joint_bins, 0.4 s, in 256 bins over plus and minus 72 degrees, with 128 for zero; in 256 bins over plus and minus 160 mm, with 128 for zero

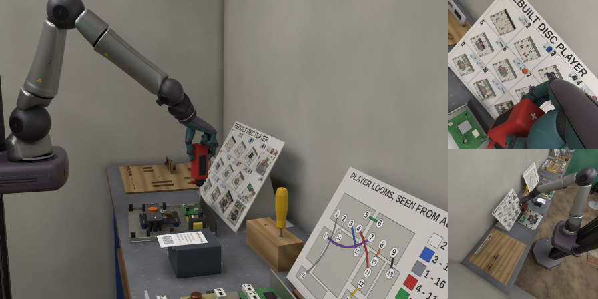R joints 40 26 26 106 33 24 -67, 554 -73 1025, 1 2 -100, 93 36 2, 36, tips 19 20 124, 23 71 126, 4 70 125, -10 43 56, -22 42 51. Torso joints 719. Base. Camera 216 -1545 1368, 27 94 -21, 96 -27 1

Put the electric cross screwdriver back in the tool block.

127 126 127 127 127 130 130 55 127 128 128 128 128 128 128 128 128 128 128 128 128 128 128 128 128 128 128
